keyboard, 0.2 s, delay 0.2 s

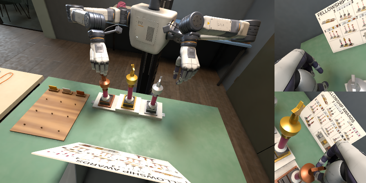R -113 400 525, 0 100 1, 31 1 -95, 0, tips 14 35 123, 16 55 125, 6 43 73, -10 40 65, -21 39 59. L 215 344 454, -8 100 1, -15 -3 99, 11, tips 15 -29 125, 16 -65 125, 7 -43 74, -10 -40 66, -21 -39 60. Base. Camera 1417, 8 69 72, 99 -12 0

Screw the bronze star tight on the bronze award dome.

R> e23 thumb 0 1 1 index 0 -1 0 middle 0 0 -1 ring 0 0 -1 little 0 1 -2 L> x1
